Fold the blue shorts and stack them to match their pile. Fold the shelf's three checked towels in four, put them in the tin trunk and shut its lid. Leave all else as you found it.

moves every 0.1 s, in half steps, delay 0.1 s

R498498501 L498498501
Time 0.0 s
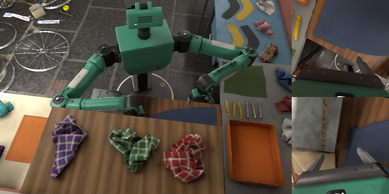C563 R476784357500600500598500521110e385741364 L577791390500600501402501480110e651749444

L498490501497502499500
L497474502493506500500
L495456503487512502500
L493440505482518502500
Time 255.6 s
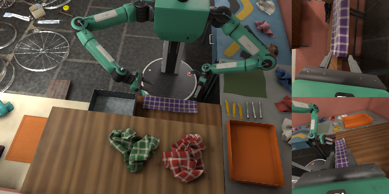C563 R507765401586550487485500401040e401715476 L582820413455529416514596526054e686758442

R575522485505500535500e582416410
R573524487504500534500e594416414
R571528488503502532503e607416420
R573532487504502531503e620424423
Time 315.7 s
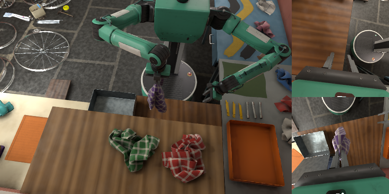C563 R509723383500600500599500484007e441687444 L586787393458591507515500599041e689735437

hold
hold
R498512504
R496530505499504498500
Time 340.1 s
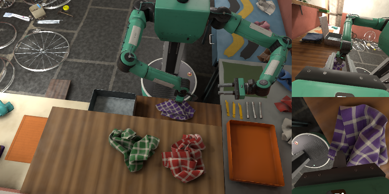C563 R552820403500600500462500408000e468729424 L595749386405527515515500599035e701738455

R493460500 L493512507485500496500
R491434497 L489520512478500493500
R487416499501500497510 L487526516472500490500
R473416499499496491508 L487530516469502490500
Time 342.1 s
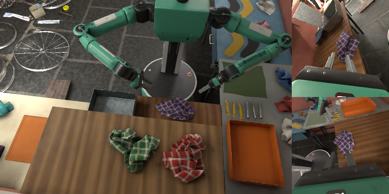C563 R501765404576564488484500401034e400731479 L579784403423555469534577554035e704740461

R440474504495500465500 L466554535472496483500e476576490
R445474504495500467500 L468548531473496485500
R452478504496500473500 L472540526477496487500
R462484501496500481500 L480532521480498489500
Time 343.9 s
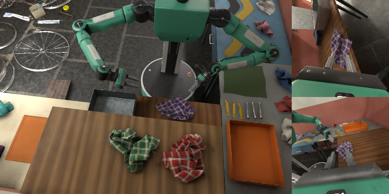C563 R484758405593534485484501401034e394738497 L569800413433556451545583533035e696762459

Le500478483
Le499470477
Le498466475
L499498503e498466475
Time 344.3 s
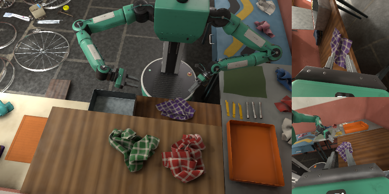C563 R484758405593534485484501401034e394738497 L569800412433556451545583533035e697758456

Le498466475
Le495466475
Le496466476
Le496464476
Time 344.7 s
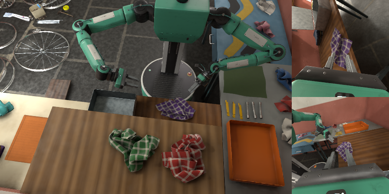C563 R484758405593534485484501401034e394738497 L569800413433556451545583533035e696751451

Le494468477
Le491468477
Le490466475
hold
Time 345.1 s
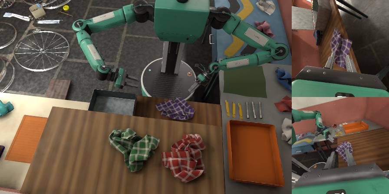C563 R484758405593534485484501401034e394738497 L569800413433556451545583533035e695744447

Le495486489
L501498502
hold
R501498502
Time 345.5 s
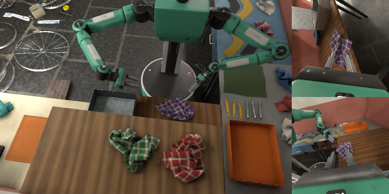C563 R484758405593534485484501401034e394738497 L569800413433556451545583533035e694740444

hold
L498504504500498500500
L492512506497494502500
L485522510495488503500
L477530513493482507500
L472536516491480508500
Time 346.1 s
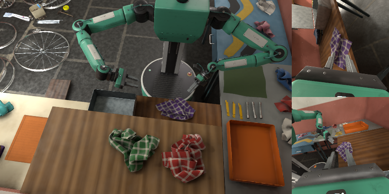C563 R484758405593534485484501401034e394738497 L567802414434554447542584534035e692745443

L474538518491478508500
L474538518491478508500
L472538516491478508500
L476536511491480508500
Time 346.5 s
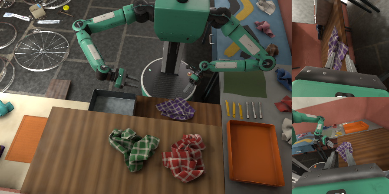C563 R484758405593534485484501401034e394738497 L561811417441546434531589534035e683763441

L484536501491484508500
L491530494492488506500e472538502
L494522495495492503500
L496512498497494502500
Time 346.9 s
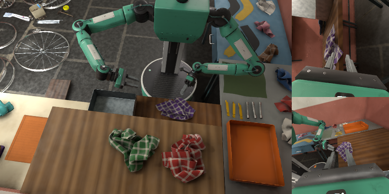C563 R484758405593534485484501401034e394738497 L557818417447539425522592532035e675776441

hold
hold
hold
L498500497500500500503
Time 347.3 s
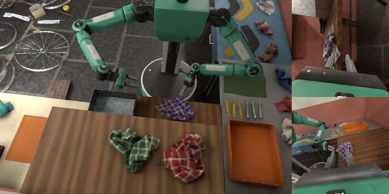C563 R484758405593534485484501401034e394738497 L557820417449537423520593531035e673778442

L493502493500500500507
L488504489
L484504484
L485502481
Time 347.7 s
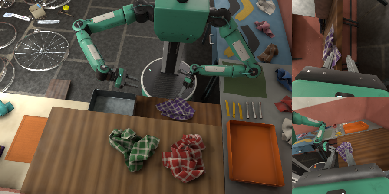C563 R484758405593534485484501401034e394738497 L554821415449537423520593531042e672779441

L486500480
L488500482
L492500484
L495498489
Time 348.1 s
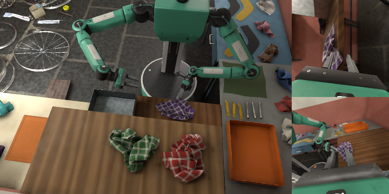C563 R484758405593534485484501401034e394738497 L551821410449537423521593531042e669779438

L495498493
L498498497
hold
hold
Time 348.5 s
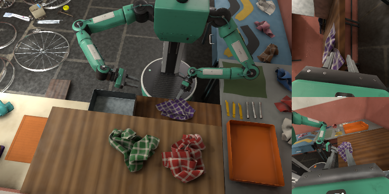C563 R484758405593534485484501401034e394738497 L550821409449537423521593531042e668779437

L501500502500500500492
L501498502
hold
hold
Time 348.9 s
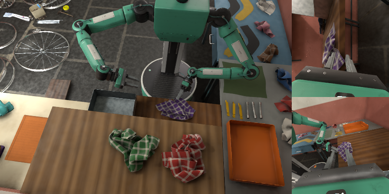C563 R484758405593534485484501401034e394738497 L550821409449538423521593531034e668779437

L501498502500500500491
L502498503
hold
hold
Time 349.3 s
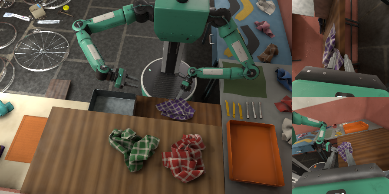C563 R484758405593534485484501401034e394738497 L550821409449538423521593531025e668779437

L501498502500500500492
hold
L501496502
L503496501500500500492
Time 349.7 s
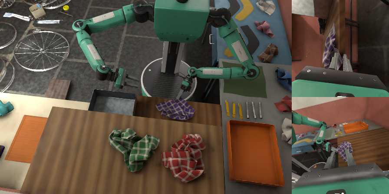C563 R484758405593534485484501401034e394738497 L550821409449538423521593531017e668779437

hold
L502500503
Le498494494
hold
